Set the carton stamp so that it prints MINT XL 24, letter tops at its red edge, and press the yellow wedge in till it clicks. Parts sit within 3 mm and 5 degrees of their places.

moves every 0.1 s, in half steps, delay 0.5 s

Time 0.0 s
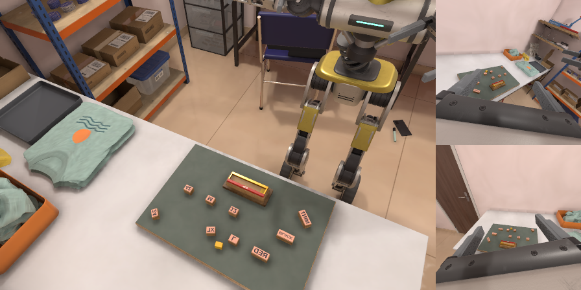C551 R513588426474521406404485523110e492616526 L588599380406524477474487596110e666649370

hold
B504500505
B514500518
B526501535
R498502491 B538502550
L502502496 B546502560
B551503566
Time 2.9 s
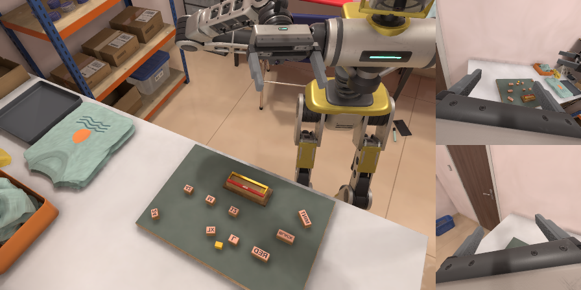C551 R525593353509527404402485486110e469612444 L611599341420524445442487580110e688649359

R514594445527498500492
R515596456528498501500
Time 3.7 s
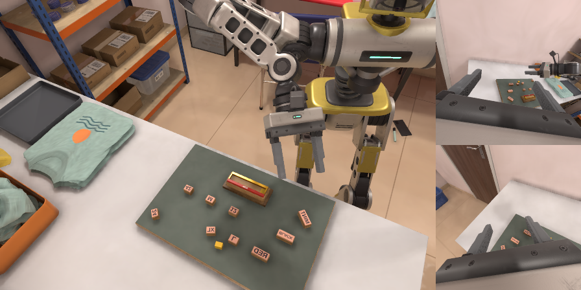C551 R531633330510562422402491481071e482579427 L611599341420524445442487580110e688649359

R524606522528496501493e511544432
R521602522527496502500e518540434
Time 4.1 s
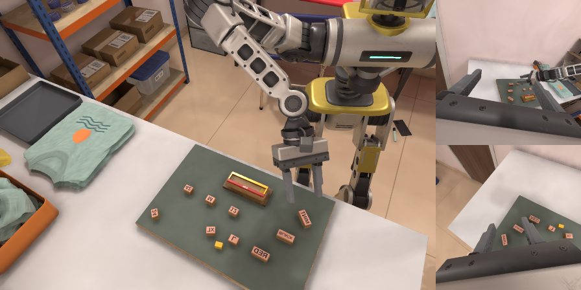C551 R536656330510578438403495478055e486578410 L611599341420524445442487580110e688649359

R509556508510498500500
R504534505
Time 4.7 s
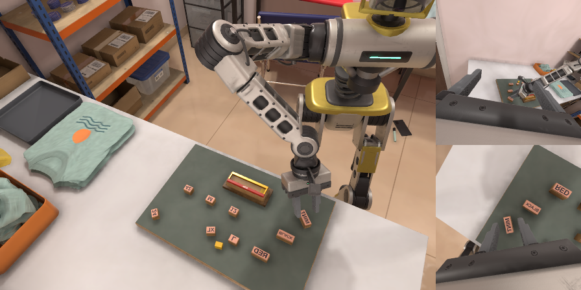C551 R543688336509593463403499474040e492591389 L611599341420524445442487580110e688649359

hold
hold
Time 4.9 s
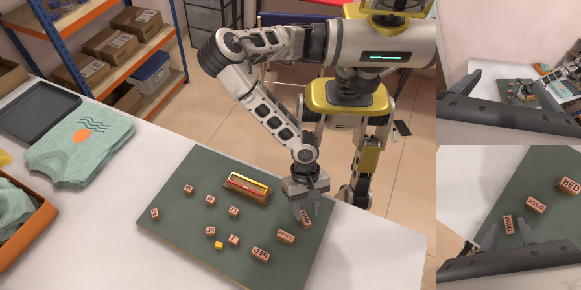C551 R543692337509593465403500474040e493593387 L611599341420524445442487580110e688649359

hold
hold
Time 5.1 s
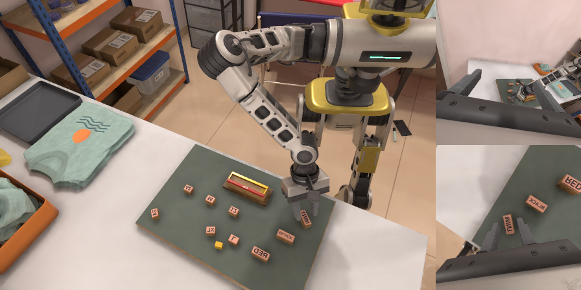C551 R543693337509593465403500474037e493594386 L611599341420524445442487580110e688649359

R501506502
R501512502
R501518502502500499500
R501522502502502499500
R500522500
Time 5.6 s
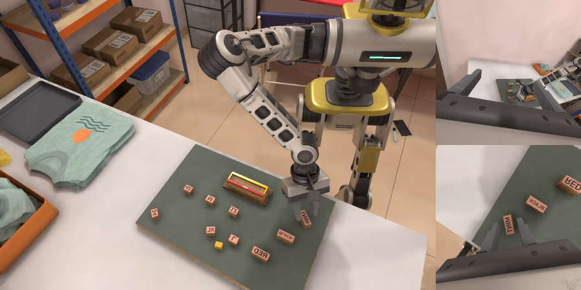C551 R543693337509593465403500474037e493594386 L611599341420524445442487580110e688649359

R500516500
hold
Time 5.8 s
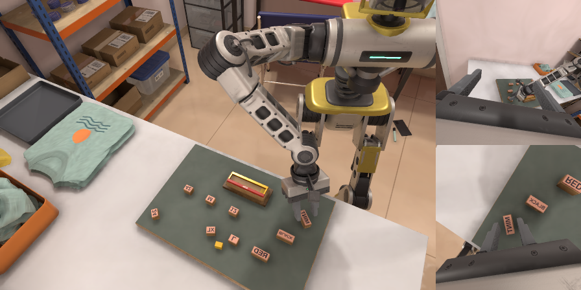C551 R543693337509593465403500474037e493594386 L611599341420524445442487580110e688649359

R500502500
hold
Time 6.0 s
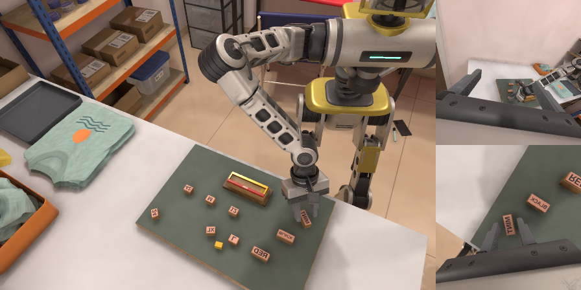C551 R543696337510593466403500474037e493595385 L611599341420524445442487580110e688649359

R500500500500500500463
hold
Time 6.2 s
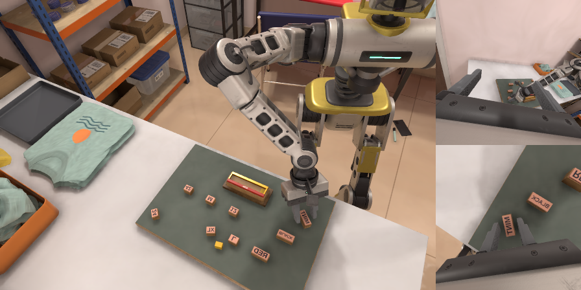C551 R543698337509593466403500475037e493597384 L611599341420524445442487580110e688649359

hold
hold
hold
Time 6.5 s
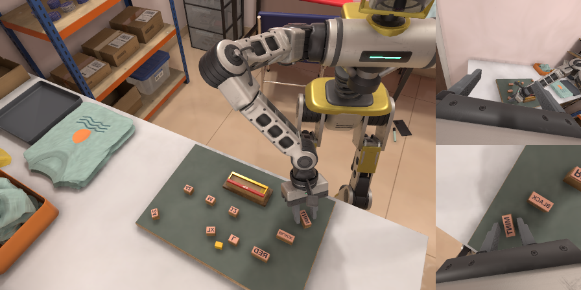C551 R543698337509593466403500475037e493598384 L611599341420524445442487580110e688649359

hold
R500490500
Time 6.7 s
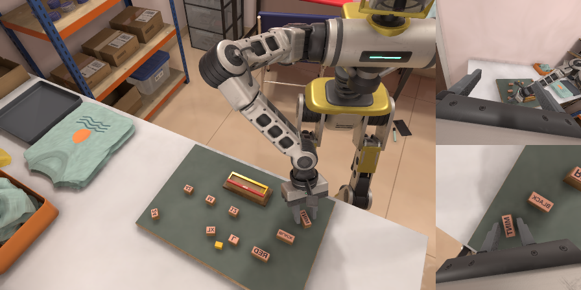C551 R543698337509593466403500475022e493598384 L611599341420524445442487580110e688649359

R500478500
R498460501500504500500
R494448502500508500500
R486448508500520500500
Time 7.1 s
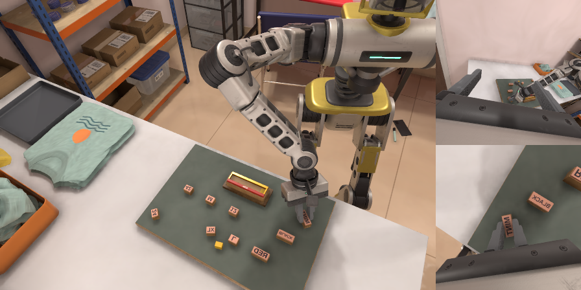C551 R543698337509593466403500475019e493598384 L611599341420524445442487580110e688649359

R474456515501536502500
R461472522501554502500
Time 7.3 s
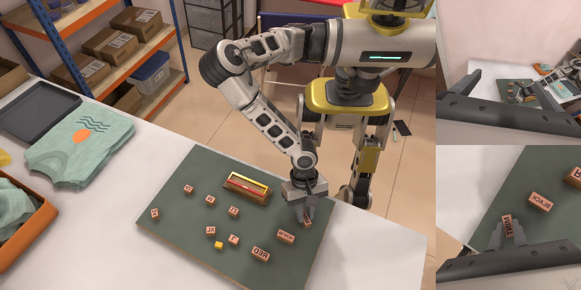C551 R543698337509593466403500475019e493597384 L611599341420524445442487580110e688649359

R450488527500568500500
R446496531500576500500
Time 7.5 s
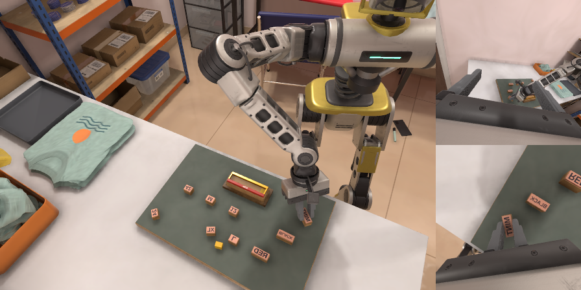C551 R543694337509593465403500476019e493595386 L611599341420524445442487580110e688649359

R445498534500580500500
R446500535500580500500
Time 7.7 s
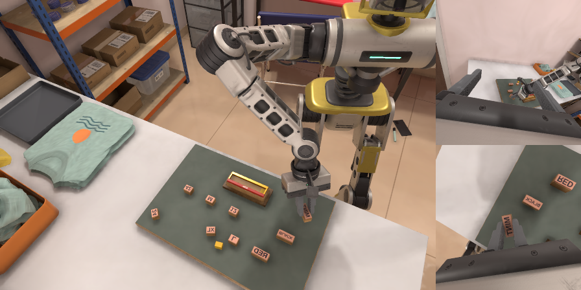C551 R542688338507593465402500483019e492591389 L611599341420524445442487580110e688649359

R446500535501580502500
R445500536501580502500
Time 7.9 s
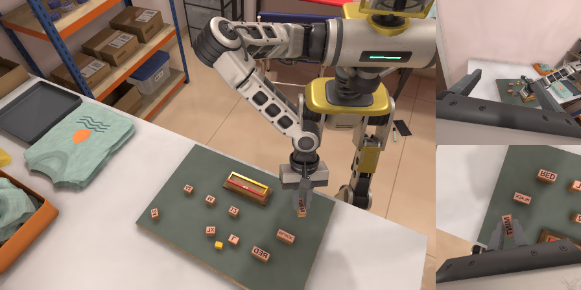C551 R538684340499594465400500502019e490589392 L611599341420524445442487580110e688649359

R448500537500580500500
R449500538500580500500
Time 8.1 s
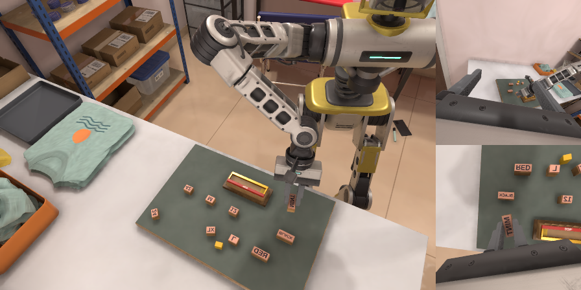C551 R532684344490593466405500530019e489589394 L611599341420524445442487580110e688649359

R449500538500580500500
R450500537500578500500
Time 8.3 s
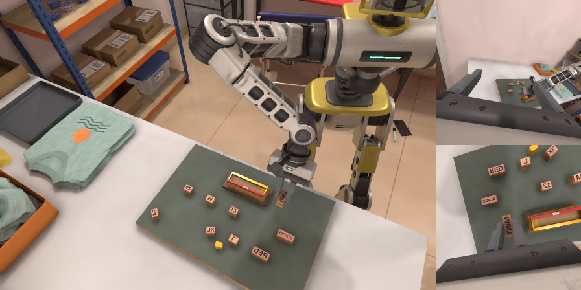C551 R526684348480593470418501557019e488590395 L611599341420524445442487580110e688649359

R452500539500578500500
R456502538503574500500
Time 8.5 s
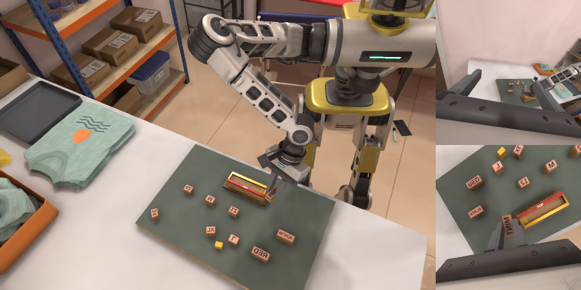C551 R520683352472593478439500579019e487590396 L611599341420524445442487580110e688649359

R461506532503566500500
R470510523500552500500
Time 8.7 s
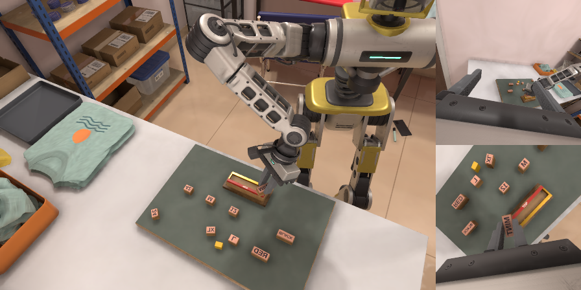C551 R514683356467594487465500594019e485590398 L611599341420524445442487580110e688649359

R480512517498536501500
R490514510500518500500
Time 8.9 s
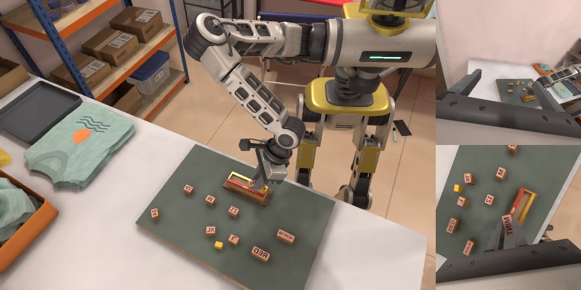C551 R509683360465594498494500600019e483591401 L611599341420524445442487580110e688649359

R497512502500506500500
hold
